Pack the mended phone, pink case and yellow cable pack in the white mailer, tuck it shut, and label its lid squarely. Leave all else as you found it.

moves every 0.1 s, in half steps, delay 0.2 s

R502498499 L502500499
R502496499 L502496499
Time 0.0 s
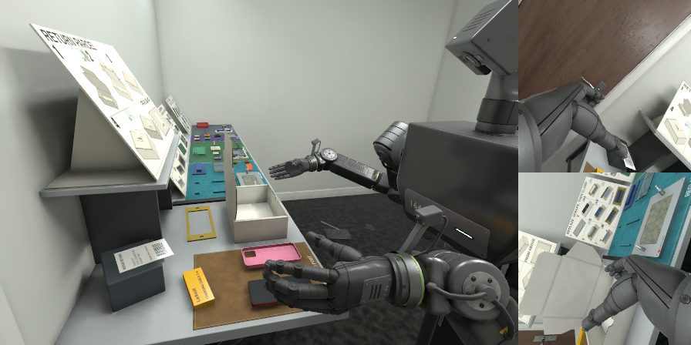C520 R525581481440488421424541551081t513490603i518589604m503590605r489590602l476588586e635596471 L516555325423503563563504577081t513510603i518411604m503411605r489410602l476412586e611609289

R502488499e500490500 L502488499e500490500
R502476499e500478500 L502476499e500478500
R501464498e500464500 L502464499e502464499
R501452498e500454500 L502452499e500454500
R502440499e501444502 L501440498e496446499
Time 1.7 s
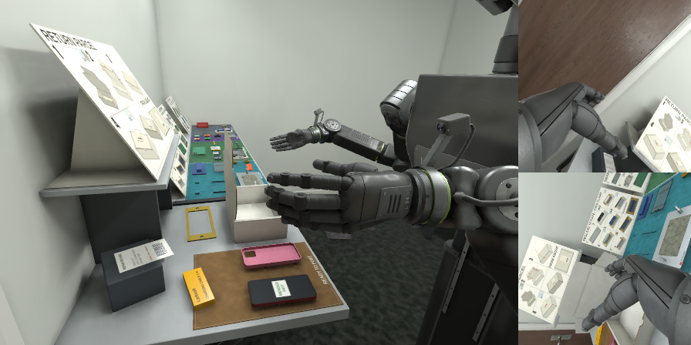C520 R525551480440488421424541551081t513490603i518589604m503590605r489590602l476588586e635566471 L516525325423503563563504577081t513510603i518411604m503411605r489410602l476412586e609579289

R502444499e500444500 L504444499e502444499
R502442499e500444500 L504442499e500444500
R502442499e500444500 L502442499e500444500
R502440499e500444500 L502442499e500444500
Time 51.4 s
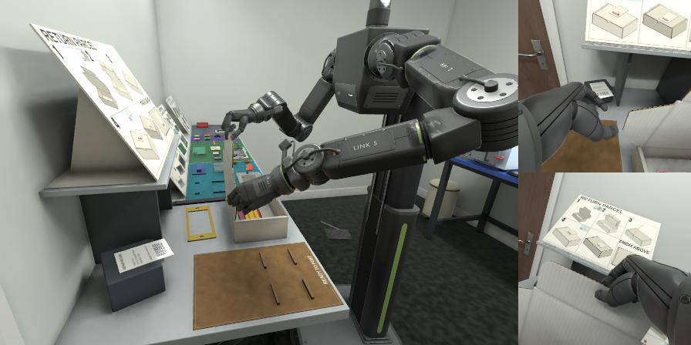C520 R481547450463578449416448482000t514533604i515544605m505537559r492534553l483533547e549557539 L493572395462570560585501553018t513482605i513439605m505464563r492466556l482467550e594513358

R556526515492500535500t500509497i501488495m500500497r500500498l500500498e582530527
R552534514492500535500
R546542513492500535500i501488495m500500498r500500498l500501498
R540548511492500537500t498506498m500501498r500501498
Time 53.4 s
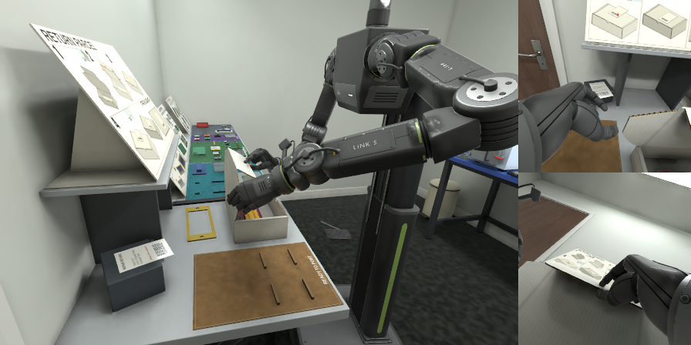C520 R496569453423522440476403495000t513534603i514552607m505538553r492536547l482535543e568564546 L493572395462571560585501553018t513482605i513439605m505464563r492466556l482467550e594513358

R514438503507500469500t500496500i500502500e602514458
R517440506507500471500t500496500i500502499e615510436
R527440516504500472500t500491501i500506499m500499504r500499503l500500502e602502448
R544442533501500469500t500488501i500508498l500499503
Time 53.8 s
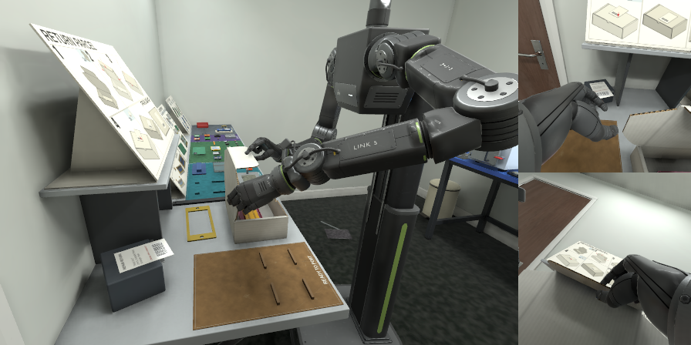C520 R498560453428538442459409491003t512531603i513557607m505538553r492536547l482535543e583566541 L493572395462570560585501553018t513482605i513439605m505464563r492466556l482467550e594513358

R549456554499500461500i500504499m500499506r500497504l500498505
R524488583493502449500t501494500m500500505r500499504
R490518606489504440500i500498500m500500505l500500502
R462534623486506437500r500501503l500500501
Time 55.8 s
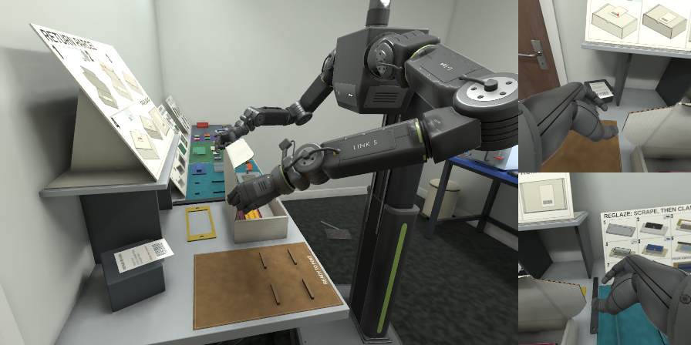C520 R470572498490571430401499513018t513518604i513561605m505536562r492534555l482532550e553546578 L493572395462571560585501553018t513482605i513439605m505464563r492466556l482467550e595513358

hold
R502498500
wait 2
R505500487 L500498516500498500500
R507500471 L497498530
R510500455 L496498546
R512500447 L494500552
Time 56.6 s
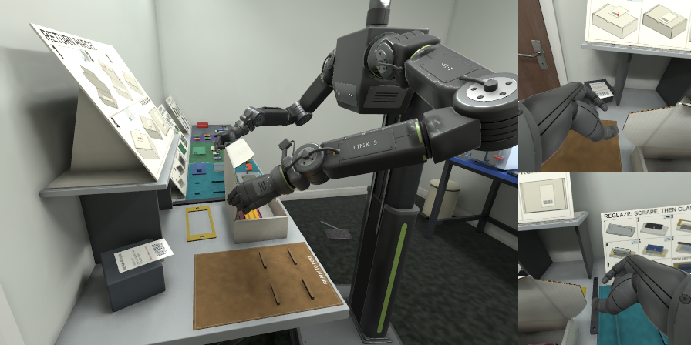C520 R470572497490571430401499513018t513518604i513561605m505536562r492534555l482532550e553546576 L493572396461571559584501554018t513482605i513439605m505464563r492466556l482467550e594514358

R513498445 L494500554
R511498451t500502500i500498500 L493498550t499497500i499501500
R510498467t500504500i500495500 L496498536t499495500i499504500
Lt500495500i500504500
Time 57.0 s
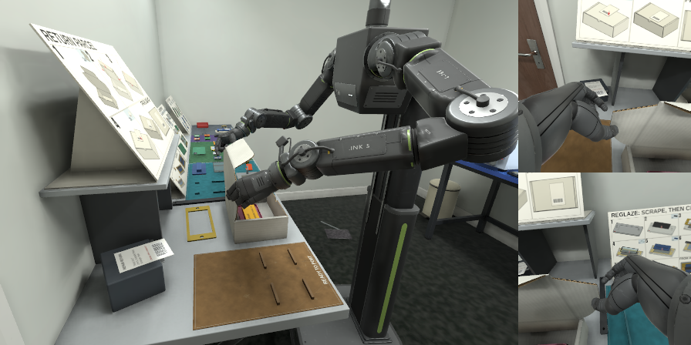C520 R471572489490571430401499513018t513518604i513561605m505536562r492534555l482532550e552550570 L491572404461571559584501554018t513482605i513439605m505464563r492466556l482467550e593521361

Rt500504500i500495500 Lt500495500i500504500
Rt500503500i500495500 Lt500495500i500504500
R502500500t500503500i500495500 Lt500496500i500504500
Rt500503500i500495500 Lt500495500i500504500
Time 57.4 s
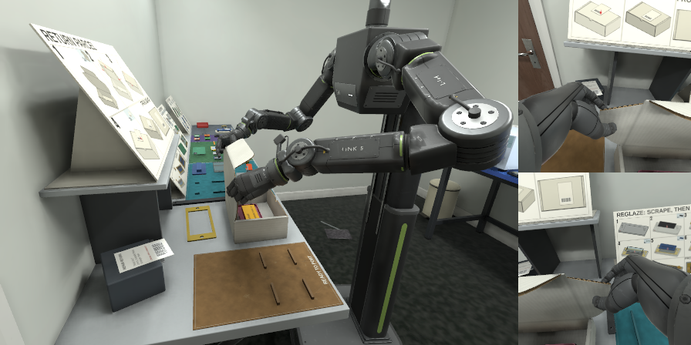C520 R472572486490571430401499513011t513523604i513556605m505536562r492534555l482532550e552551568 L491572407461571559584501554010t513476605i513443605m505464563r492466556l482467550e593523362

Rt500503500i501495500 Lt500495500i500504500
Rt500504500i501495500 Lt500495500i500504500
Rt500504500i501495500 Lt500495500i501504500
Rt500504500i500495500 Lt500495500i501505500
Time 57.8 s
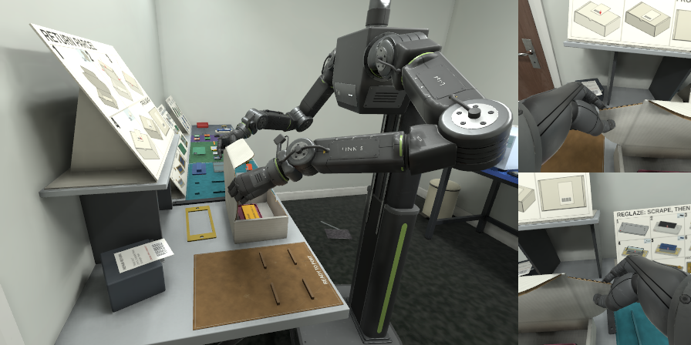C520 R472572486490571430401499513004t513526604i513550606m505536562r492534555l482532550e552551568 L491572407461570559584501554002t513470605i513447605m505464563r492466556l482467550e593523362

Rt499504500i500495499 Lt500495500i501505500
Rt499504500i500496499 Li500505500
Rt500504500i500499500 Lt500497499i500502499
Rt501503499i501496499 Lt501492497i501506498m500500499r500500499l501500499
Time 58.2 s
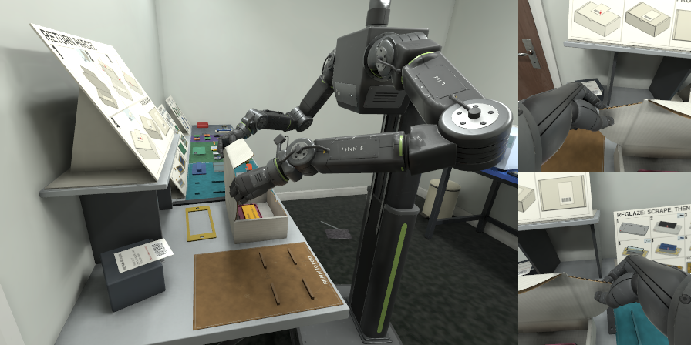C520 R472572486490571430401499513000t513531604i514544606m505536562r492534555l482532550e552551568 L491572407461571559584501554000t513466605i514452606m505464563r492466556l482467550e593523362

Rt501506498i501491497m500500499r500500498l500501499 Lt501488495i502510496m500500497r500500497l501500498
Rt501510496i502486494m500500497l500500498 Lt501487495i502512495
Rt501511496i502488495r500500497 Li502512495m500500497l501500498
R506498501t501512495i502488495m500500497l501500498 L505498503500498500500m500500497r500500498l500500498
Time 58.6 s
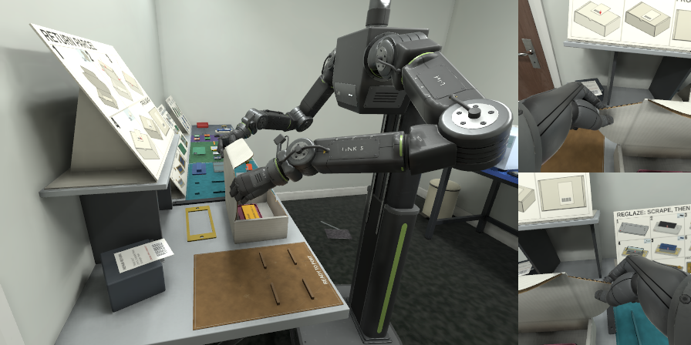C520 R472572486490571430401499513000t513532604i514543605m505536561r492534554l482533549e552551568 L491572407461571559584501554000t513464604i514453605m505464561r492466554l482467549e593523362

R518500502500506500500t502512496m500500497r500500498l501500498 L517500508500492500500r500500498
R531502501500512502500r500500498 L529502515500486502500m500500497r500500498l500500498e528524513
R544504498500518502500m500500497r500500498l500500498 L540504523500480502500
R553506494498522502500 L544506531499478504500t502488496m500500497r500500498l500499498
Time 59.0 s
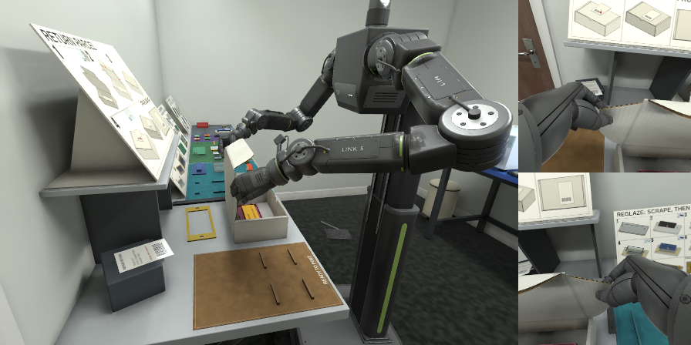C520 R473572486489571430401499514000t512532604i514543605m505536557r492534552l483533547e554552568 L491572408460571559583501556000t512464604i515453605m505464558r492467552l482467547e595524363

R555506484498524502500m500500498r499500498l500500498 L542506538499476504500
R553506475497526503500e560536454 L537506543502474502500t504492497m500500498r500499498l500499498
R551506465497526503500t504508497m500501498r500501498l500501499 L532506550502474502500
R547506455497526503500t502507497i503484494l500501499 L525506559502474502500t503493497m500499499r500499498
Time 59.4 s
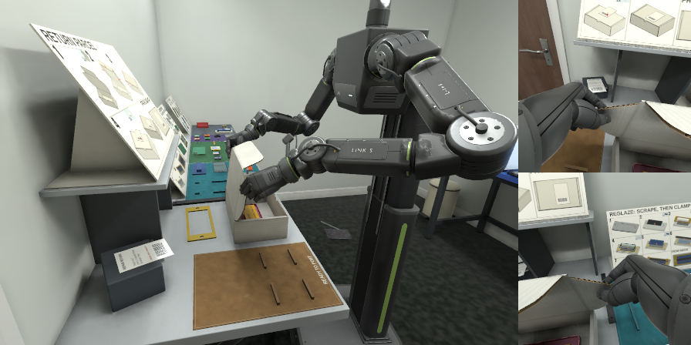C520 R480573486480570432403498526000t511535603i514545606m505537554r492534549l482533545e563558564 L498573411452570552575503566000t510459603i514450606m505463554r492467550l482466545e602532368

R540506452498526502500 L515506561502474502500
R530506449498528502500t499510496i502486494r500501499l500501499 L505506559502474502500t500489495i501514495r500499499l500499499
R523504444498526502500e524522423 L497506559502474502500
R517504444498522502500t497508497i501486495e506512440 L492506552502478502500t498492497i502512497
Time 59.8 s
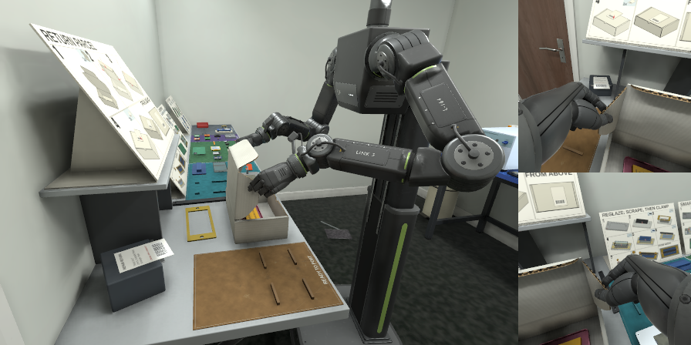C520 R487574481469569435409497540000t516533604i516548607m505538553r492535548l482534544e572563553 L501573419444569545565503576000t514462604i513449606m505463553r492466548l482465543e606545380

R510504465498508500500t499502500i502493499e491504477 L494504534502492502500t498498500i501506499l500501500
R501504488498494500500t499499500i502495499r500499501l500499501e485496511 L497504512502506500500t498501500i501504499r500501500
R494502509498484498500t499499500i502494499e481490539 L500502490502516498500t499501500i502505499l500501501
R491500521500480498500t499500499i502496499 L501500478503520497500t499501499i501504499
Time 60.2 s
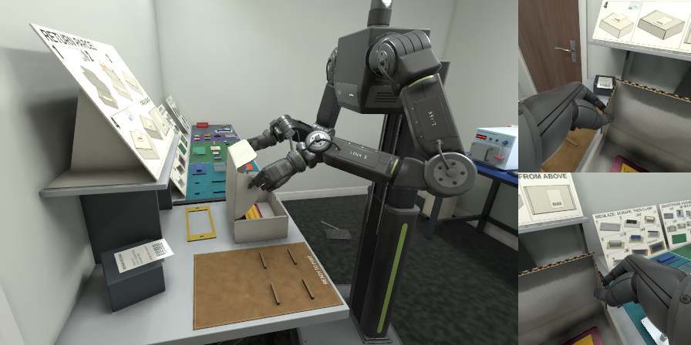C520 R489573475460568439414496551002t517532604i512555608m505538552r492535547l482534543e572564547 L501573424438568538555505583000t515464605i512442607m505462553r492465547l481465543e606552389

R488500524501478496500t498501499i501499499 L500498473501522496500t499501499i501502499
R487498528501478496500t498497499i501506499m500500502r500500501 L499498469500522498500t498506499i500499499m500500501r500500501l501500501
R492498535500476498500t496489500i501513498m500499505r500499502l501499502 L508498465500522498500t498516500i500493499m500500502r500500503l500500502
R500498545500474498500t496482500i500518495m500498506r500499505l501499504 L519498461500524498500t498520500i500486498m500502506r500500506l500501503e508420430
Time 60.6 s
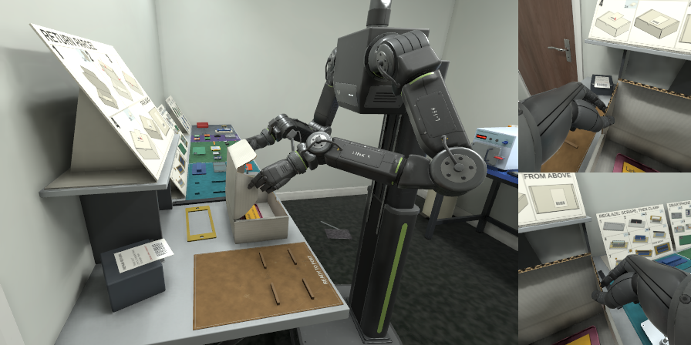C520 R488573478467569436410497542004t517528604i514551607m505538553r492534548l482533544e569562555 L501573421443569544563503577001t514466604i513443606m505462553r492466547l481466544e606545380

R512498556500470500500t497482500i499522494m500500505 L535496457500528498500t499519500i500481498m500502506
R517496561498466500500t499489500i499511498m500500505l500500502 L541496454500534500500t500512500i500488499m500501506l501502503
R499494551498456500500t500497500i499501502r500500502l500500501 L520494455502544500500i500498501m500499504r500500502
R475492537497446497500l500500501 L490492461504554499500i500505501r500500502l501501502
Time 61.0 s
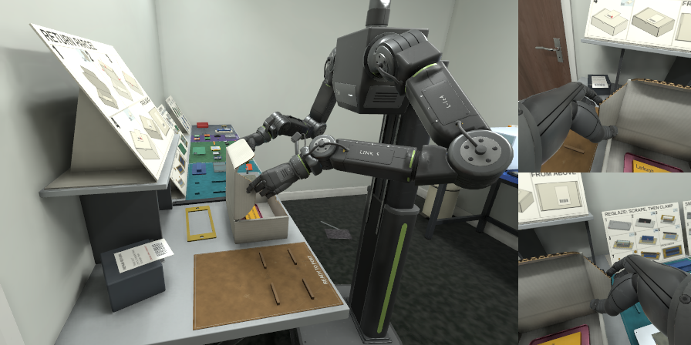C520 R488573484478570432404497529032t513510604i514573602m505537559r492533553l482532548e567557569 L505573415450569552573502568029t512487604i513427604m505464559r492466553l481467547e609531369

R457490525495446497500i499496502m500500501l500500501 L469488466504554499500i500506501
R450490519495452497500r499501501l500500501 L460488468504550499500
R453488518495458497500l500500501 L463488473504544499500l500499501
R462488514496464499500t499500500i500499500 L472488479504536501500
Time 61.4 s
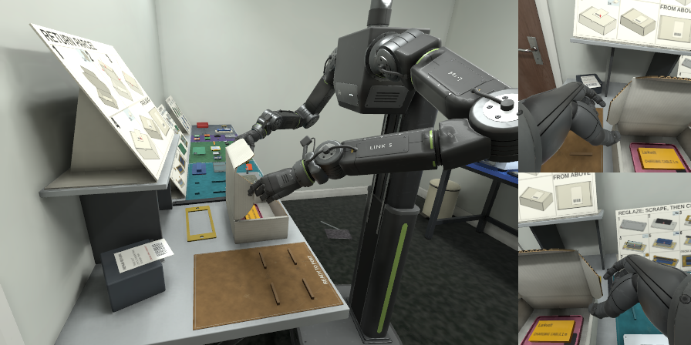C520 R486573489498569427400499501032t513509604i513571605m505536562r492533555l482532549e555544581 L504572409466568565589501545032t513491604i513430605m505463562r492466555l482468549e599513358

R473488510496472499500 L482488481502528500500
R480492506498478500500e449450507 L486490482502520502500
R484494500498480500500e454458502 L489492485500516500500
R484496500498482500500e460464497 L490496490500516500500
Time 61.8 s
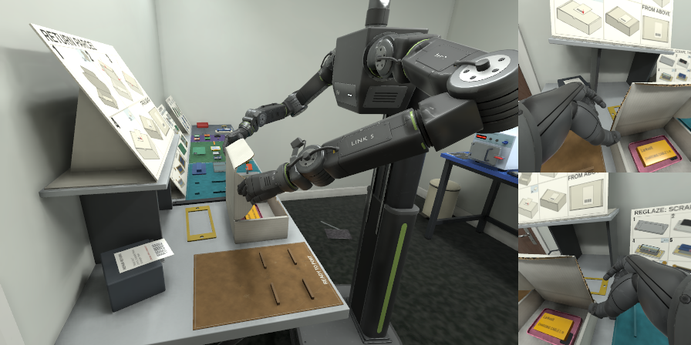C520 R480571491513567427402500482031t513509604i512570605m505536562r491534555l482532550e545534585 L499571407480566572597500526031t513491604i513431605m505463562r492466555l482467550e587502355

R484496498500482500500 L489496493500518500500
R482496498500482500500 L486498497500520500500
R479498483498472498500 L477498509502528498500
R475498468497462497500 L466500521502538498500
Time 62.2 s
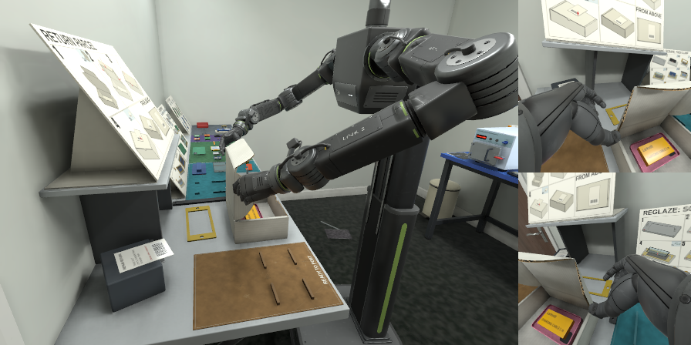C520 R478571491521566428404500472031t512509604i512570605m505536562r491534555l482532550e539529584 L497570405487566574599501517031t513491604i513431605m505463562r492466555l482467550e583500355

R473498457496458499500 L459500527502542498500
R475496457494460499500 L459500527502540498500
R485496468496472501500 L472500522500528498500
L487498513500516500500
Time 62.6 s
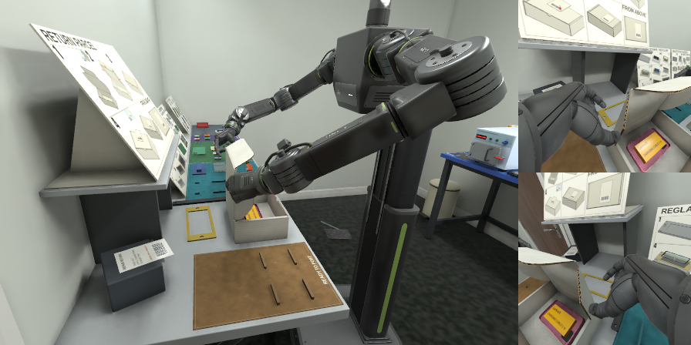C520 R474571486535565433411501454031t512509604i512570605m505536562r491534555l482532550e533531575 L492570408502565576600500497031t513491604i513431605m505463562r492466555l482467550e573503357

hold
R504496501500498500500 L503496505
hold
hold
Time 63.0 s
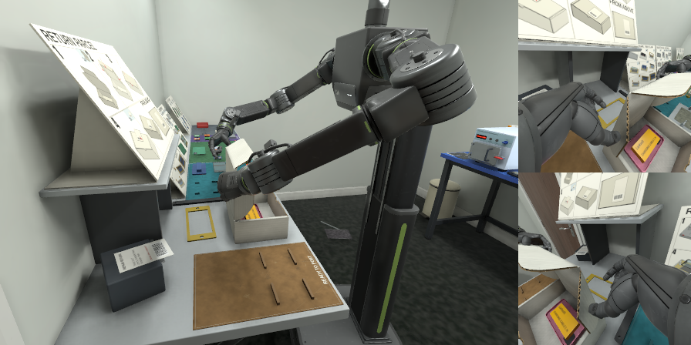C520 R472571483541564435416500446031t512509604i512570605m505536562r491534555l482532550e531532571 L490570409509564576599500488031t513491604i513431605m505463562r492466555l482467550e570503358

hold
hold
hold
R509496490 L501496515
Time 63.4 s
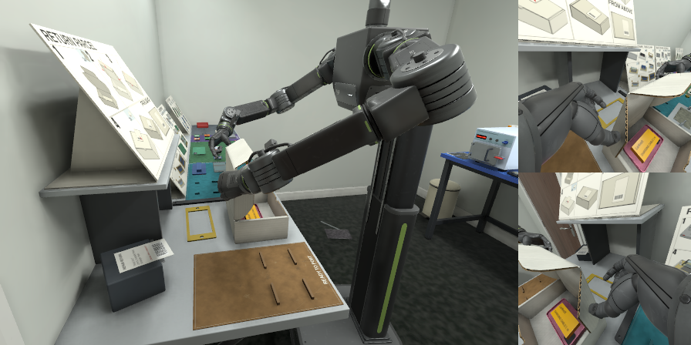C520 R472571483542564436416500446031t512509604i512570605m505536562r491534555l482532550e531532571 L489570410509564576599500488031t513491604i513431605m505463562r492466555l482467550e569504358

R515496479 L500496529500502500500
R523496470 L505498540
R530500468 L510500545
R535500465 L514500548
